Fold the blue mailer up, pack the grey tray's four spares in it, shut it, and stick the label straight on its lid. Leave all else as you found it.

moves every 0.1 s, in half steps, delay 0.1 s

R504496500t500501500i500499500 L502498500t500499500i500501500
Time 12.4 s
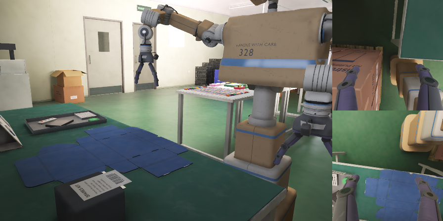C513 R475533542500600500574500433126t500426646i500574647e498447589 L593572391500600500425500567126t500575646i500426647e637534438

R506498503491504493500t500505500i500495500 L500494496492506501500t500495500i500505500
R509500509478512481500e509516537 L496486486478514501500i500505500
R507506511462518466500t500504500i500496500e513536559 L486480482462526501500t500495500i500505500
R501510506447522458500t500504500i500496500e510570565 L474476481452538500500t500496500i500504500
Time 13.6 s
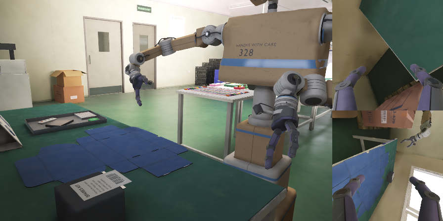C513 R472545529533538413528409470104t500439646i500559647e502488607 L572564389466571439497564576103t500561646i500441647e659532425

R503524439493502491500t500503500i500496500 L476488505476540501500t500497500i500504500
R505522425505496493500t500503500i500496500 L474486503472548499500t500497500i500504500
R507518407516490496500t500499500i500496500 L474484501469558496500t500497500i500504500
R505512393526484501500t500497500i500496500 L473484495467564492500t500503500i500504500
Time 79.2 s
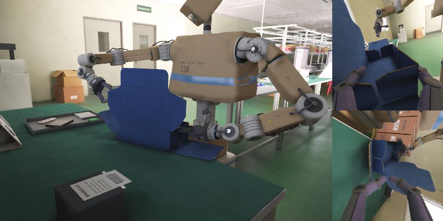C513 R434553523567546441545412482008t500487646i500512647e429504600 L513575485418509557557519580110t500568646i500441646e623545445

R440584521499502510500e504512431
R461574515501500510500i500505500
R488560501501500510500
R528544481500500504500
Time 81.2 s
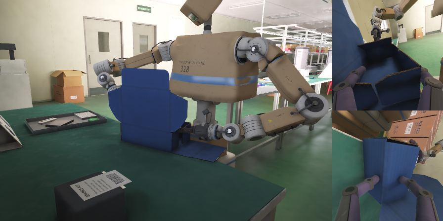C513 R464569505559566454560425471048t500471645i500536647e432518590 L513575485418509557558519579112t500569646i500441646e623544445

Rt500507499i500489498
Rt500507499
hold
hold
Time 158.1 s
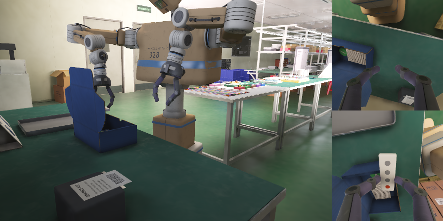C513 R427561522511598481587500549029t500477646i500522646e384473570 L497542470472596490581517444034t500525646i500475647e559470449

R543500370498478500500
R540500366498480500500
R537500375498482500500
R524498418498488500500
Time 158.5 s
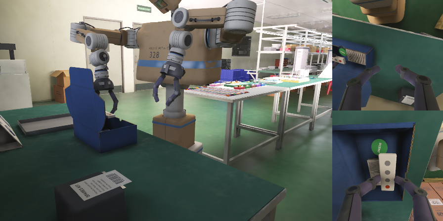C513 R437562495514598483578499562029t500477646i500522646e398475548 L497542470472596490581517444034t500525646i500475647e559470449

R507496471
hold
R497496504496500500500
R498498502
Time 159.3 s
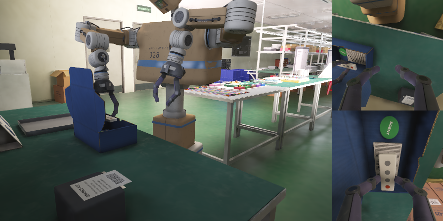C513 R440562484515597483575500567029t500477646i500522646e405475541 L497542470472596490581518444034t500525646i500475647e559470449

R496568502
R498566502
R500550502
R500532502
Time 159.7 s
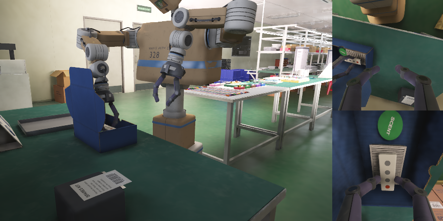C513 R440574484515597483575500567029t500477646i500522646e407483540 L497542470472596490581518444034t500525646i500475647e559470449

R500514502
hold
hold
hold
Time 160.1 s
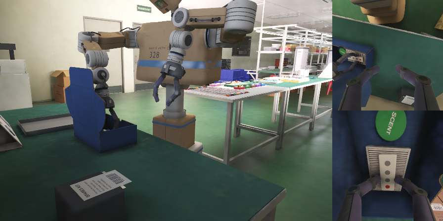C513 R440579484515597483575500567029t500477646i500522646e408486540 L497542470472595490581518444034t500525646i500475647e559470449

hold
R498498504
R497498504
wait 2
R500498502
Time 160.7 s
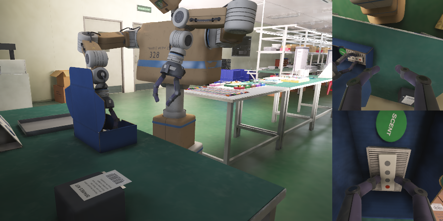C513 R439579484515597483575500567029t500477646i500522646e407486540 L497542470472596490581518444034t500525646i500475647e559470449

Re505492493
hold
hold
Rt500507498i500491498 L490484487521486508500e542490497
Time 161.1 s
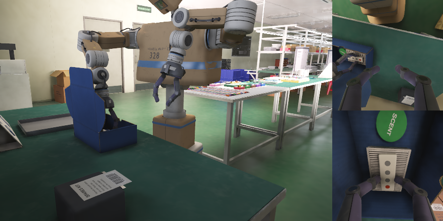C513 R439579484515597483575501567029t500477646i500523646e408485540 L497542470472596490581518444034t500525646i500475647e559471449

R500496504t500501500i500499500 L481470472542472515500e576482497
Rt500498500i500502500 L475460461553464522500e584498498
R502488502t500496500i500504500 L475460461553464524500
R500462502t500493500i500506500 L475462461553466522500
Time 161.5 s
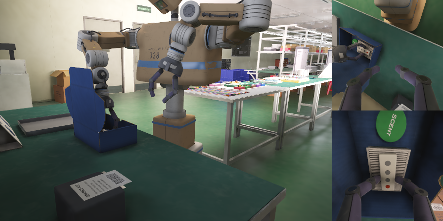C513 R439579484515597483575500567033t500475646i500525647e407485540 L493537464462592510586539468034t500525646i500475647e570469449

R500430502 L473462461553464522500
R502414504502504498500 L473464463553464522500
R509418507503512496500 L476464465553464522500
R522438513508532487500 L476464467553464522500
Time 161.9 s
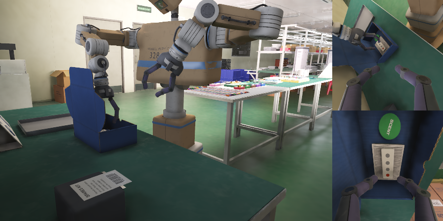C513 R440565484515597483576500565044t500469646i500530647e406478541 L487529457444577531582557509034t500525646i500475647e579475449

R536460518513550478500 L476464467553464522500
R545472521517562474500 L474466467553464522500
R545474521515562474500 L476468469549466520500
R545474523515564474500 L486478482532478514500
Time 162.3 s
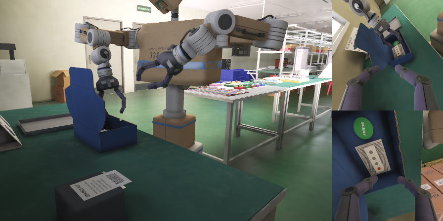C513 R447557487523596484593483533045t500469646i500530647e404476543 L482522449425553539566556550034t500525646i500475647e584483450

R545474523515564474500
R545474523515564472500 L498496504
R543474521515560474500 L498498504500500500500
R528482515510538483500
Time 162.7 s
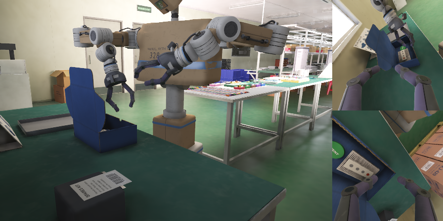C513 R457552491533592481593464488045t500469646i500530647e401480545 L481520447420546539560554559034t500525646i500475647e586487451

R511492507503514494500
hold
hold
hold
hold
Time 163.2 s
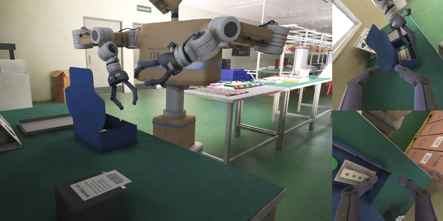C513 R460551492535591480589460476045t500469646i500530647e400482546 L481520447420546539560554559034t500525646i500475647e586487451

L499496506
L497496506
hold
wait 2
B502500496
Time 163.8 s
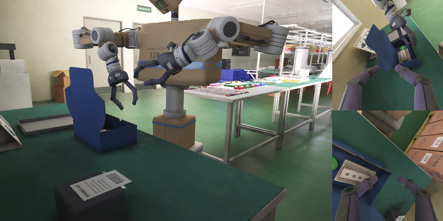C513 R459551492535591480589460477045t500469646i500530647e400482546 L480520447420546539560554559034t500525646i500475647e585487451

B507501482
B515501464
B521501448
B525500439
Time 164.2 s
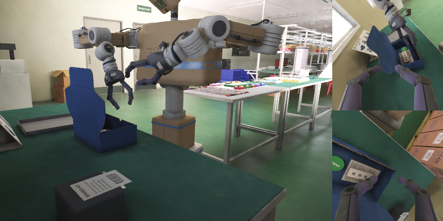C513 R453551493534591478587461471045t500469646i500530647e398482549 L471520447423546544564554555034t500525646i500475647e578487444

B525501436
B522501444
R505496505500500500500 B517501457
B510500477
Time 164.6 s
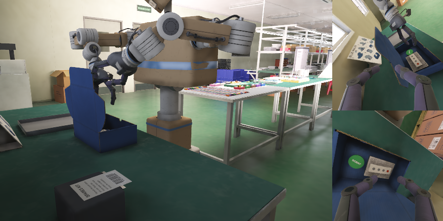C513 R436551495530591472581460456045t500469646i500530647e391482561 L445520447432546557572553543034t500525646i500475647e551487427

hold
hold
hold
hold
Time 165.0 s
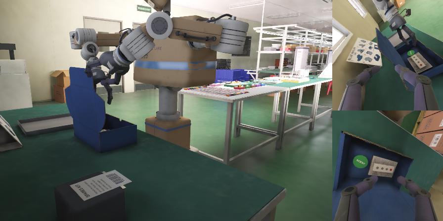C513 R434551496529591472580460454045t500469646i500530647e390482564 L442520448433546558573554542034t500525646i500475647e545487423

hold
hold
hold
R505502507500504498500 L499496506
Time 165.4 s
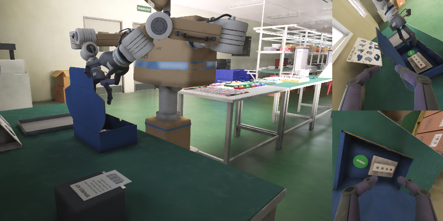C513 R434551496529591472580460454045t500469646i500530647e390482564 L442520448433546558573554542034t500525646i500475647e544487423

R523522523501526490500 L486496518
R543548537504546479500 L472496534500498500500
R552570528502540482500 L463496545
R549580504501522490500 L461496547
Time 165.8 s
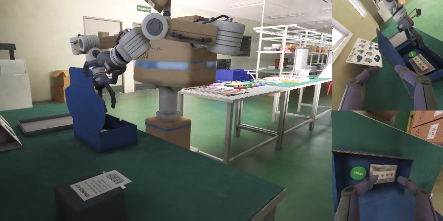C513 R439558500531589467564455438045t500469646i500530647e389489567 L438520452433546558573554542034t500525646i500475647e542487424

R544586483500508496500 L461498545
R537586475 L465498543
R524570483 L477496529
R509550495 L493496513
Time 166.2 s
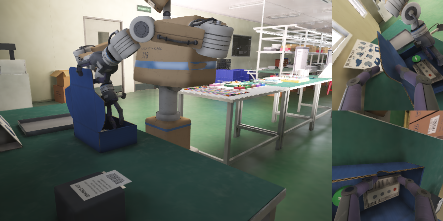C513 R448576497532588466559453435045t500469646i500530647e394503565 L430520460433546558573553542034t500525646i500475647e535489425

R502540502
R500536504
R500522502
hold
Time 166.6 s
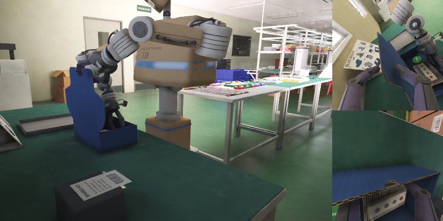C513 R448583496531588465560453435039t500475644i500530647e397509565 L430520461433546558573554542034t500525646i500475647e534489425

Rt500492503
Rt500490503
Rt500488503
Rt500486504
Rt500485504
Rt500484504 L500498500
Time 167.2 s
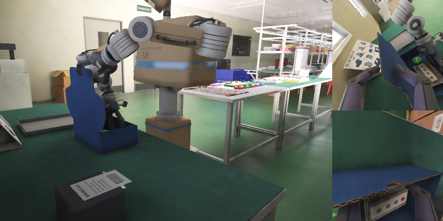C513 R448584496531588465560453435038t500476644i500530647e397509565 L430520461433546558573554542034t500525646i500475647e534490425

Rt500483503
Rt500482503
Rt500481503
Rt500480503
Rt500480503 L502498502489506509500
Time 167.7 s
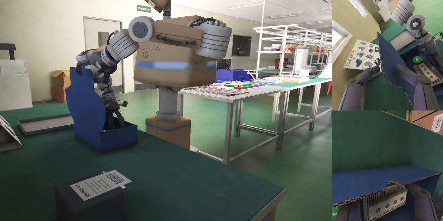C513 R449583496531588465560453435039t500474645i500530647e397509564 L430520460433546558573554542034t500525646i500475647e534490425

Rt500479503 L502500502473518523500
R499510506500500500500t500478503 L504502502462526533500
Rt500477503 L504504500456530536500
Rt500477503 L506504501456530538500
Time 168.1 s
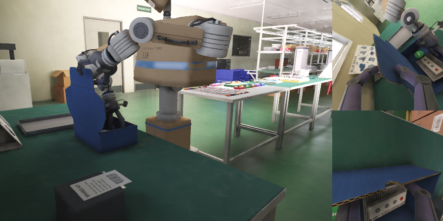C513 R449583496531588465560453435041t500473645i500530647e397509564 L430521460432546558568569525034t500525646i500475647e534489425

Rt500477503 L509502505454530538500e510484497
Rt500476503 L513502508456530538500
L516500512456530538500
L518504514456530538500i500501500
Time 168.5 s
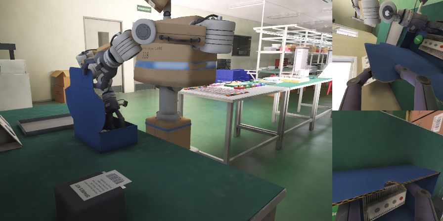C513 R449583496531588465560453435041t500472645i500530647e397509564 L432522460433546558548587487034t500525646i500474647e536487424

L520506518456530538500
L520512518454530538500
L518516516454530538500i500503500
L516526516456530536500t500501500
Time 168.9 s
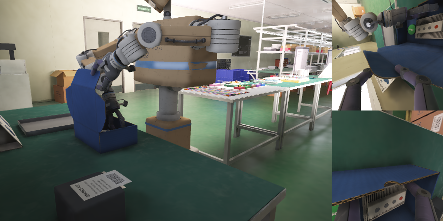C513 R449583496531588465559453435042t500472645i500530647e397509564 L436523464432546558519587453036t500525646i500473647e540487424

L514538516460528533500i500504499
Rt500476502 L514554516478516517500i500506499
L512570515507496493500
L505578507531480472500t500498500i500508498
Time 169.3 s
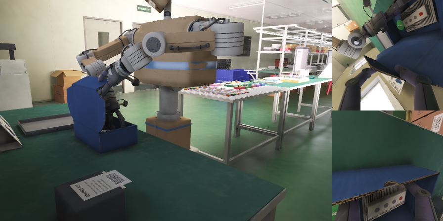C513 R449583496531588465560453435042t500471645i500530647e397509564 L439530466432545557492574433039t500525646i500470648e543489424

L496576498540472463500t500494499i500512497
L491560495534476468500e481524506
L496534498518486482500e488510503
L498510500505494493500t500505501i500505500e494502501
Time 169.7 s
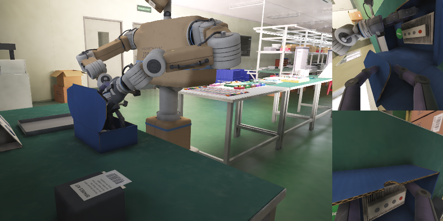C513 R449583496531588465559453435042t500471645i500530647e397509564 L439544466432545558516586452034t500521645i500470647e541496425

L500502502i500504500e498502500
Li500505500e498502500
hold
Li500507499
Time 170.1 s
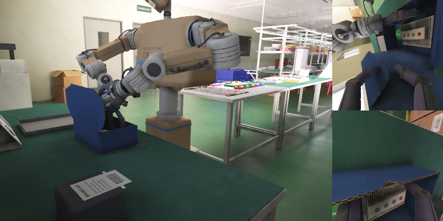C513 R449583496531588465560453435042t500471645i500530647e397509564 L439545466432545558519587454038t500525646i500471647e541497425

Rt500477501 L503484506491506505500t500488500i500502499
L507454511474516519500
L507428511476516519500t500487500
L504416503496502502500t500499498i500511498
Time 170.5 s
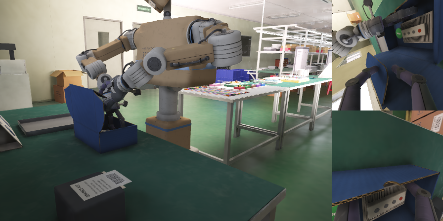C513 R449583496531588465559453435043t500471644i500530647e397509564 L440540467432546557509582444027t500515646i500471647e542495425

L514430484513492488500
L539460455t500498498i500514497
Rt500478503 L556480429507496495500t500495499i500510498
L556488417510496497500t500499502i500501502
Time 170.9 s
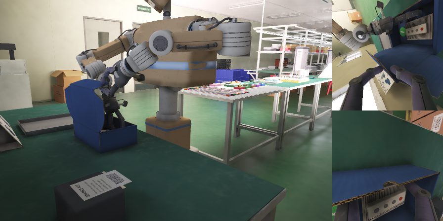C513 R449583496531588465559453435043t500470644i500530647e397509564 L445528460432546557514584448013t500513644i500483645e548488424

L536488413515494494500t500499502i500502502
R497514508 L509488410527490491500
Rt500479503 L482506422527490493500i500504500
L465540442518496498500i500504500
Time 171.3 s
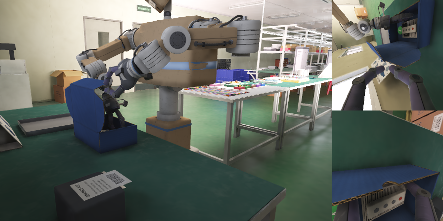C513 R449583496531588465560453435043t500470645i500530647e397509564 L451526442431541560520590462008t500511646i500486646e554487424

Rt500479503 L460570467508500501500t500490496i500513495
Rt500479503 L463590490t500499500i500502500
L473598513502500500500t500494498i500508497
L482604530t500504501i500497502
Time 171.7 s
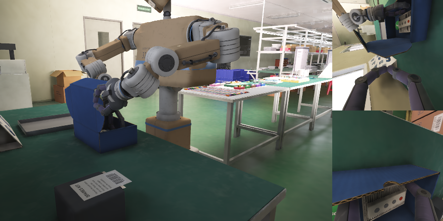C513 R449583496531588465560453435042t500471645i500530647e397508564 L444541435431537562520592468000t500507645i500492645e541493424

L490582531t500503501
L494544521
Rt500479503
hold
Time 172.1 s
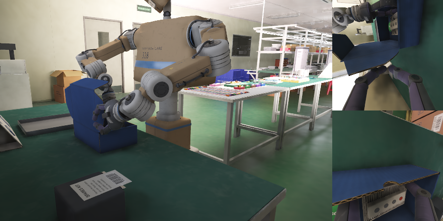C513 R449583496531588465560453435042t500471645i500530647e397508564 L442555440431536562520593468003t500510646i500490646e535501427

hold
L528494515496500498500
L552494528e563488490
L556496548494500497500
L540498562494500497500
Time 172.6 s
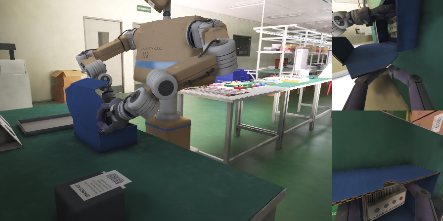C513 R449583496531588465560453435042t500471645i500530647e397508564 L446555442431538561521592467003t500510646i500490646e542500426

L517498571493500495500
L499498575495502493500
L477498573495502491500i500496502
L460500565495502493500i500494503
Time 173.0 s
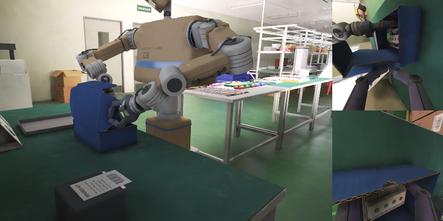C513 R449583496531589465560454435042t500471645i500530647e397508564 L451555455432544559525589463000t500510646i500494645e550500426

L442500551491500495500i500494503
L433502532488496499500i500493503
Rt500480503 L427502509486494502500
L431502494486492504500i500494502
